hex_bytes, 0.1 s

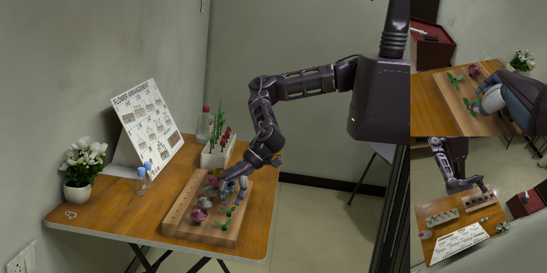R 110 541 1091, -3 99 -15, -97 -7 -22, 11, tips 13 23 105, 13 56 105, 5 37 62, -8 34 55, -18 33 50. Base. Camera 616, 2 31 95, 100 -7 0

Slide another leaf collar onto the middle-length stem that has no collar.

7F17FC85C800800800DBC800800800800800800800800800800800800800800800800800800
